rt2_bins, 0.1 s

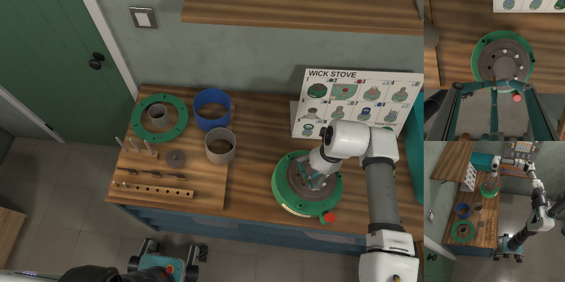R 426 -571 1047, 0 0 -100, -46 -89 0, 6, tips 0 -9 199, 8 5 199, -8 4 200. Base. Camera 109 -331 1893, 44 10 -89, 14 -99 -4

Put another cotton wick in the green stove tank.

0 128 128 125 128 128 128 255 128 128 128 128 128 128 128 128 128 128 128 128
